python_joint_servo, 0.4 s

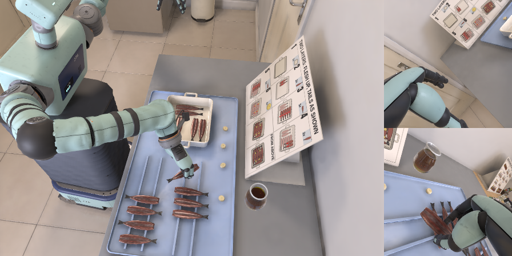R joints 129 67 -114 97 -129 91 -103, 624 -284 76, 1 -1 -100, 68 -73 1, 11, tips 13 23 105, 12 57 105, 5 36 59. L joints 91 112 -38 126 131 -97 75, 434 323 225, 0 0 -100, -100 0 0, 81, tips 13 10 103, 18 -89 104, 3 -90 105. Torso joints 140. Base. Camera 725 -654 827, -12 58 -81, 98 20 0
right.servo_j([2.244, 1.163, -1.991, 1.686, -2.259, 1.580, -1.801])
right.gripper.move(0.011)
right.move_thumb(0.013, 0.023, 0.105)
right.move_index(0.012, 0.057, 0.105)
right.move_middle(0.005, 0.036, 0.059)
left.servo_j([1.581, 1.959, -0.670, 2.193, 2.283, -1.696, 1.306])
left.gripper.move(0.081)
left.move_thumb(0.013, 0.010, 0.103)
left.move_index(0.018, -0.089, 0.104)
left.move_middle(0.003, -0.090, 0.105)
torso.move(0.140)
base.move(0.000, 0.000, 0.000)

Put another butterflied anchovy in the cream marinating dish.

right.servo_j([2.241, 1.118, -1.897, 1.835, -2.246, 1.411, -1.909])
right.gripper.move(0.000)
right.move_thumb(0.013, 0.026, 0.104)
right.move_index(0.013, 0.054, 0.104)
right.move_middle(0.005, 0.036, 0.058)
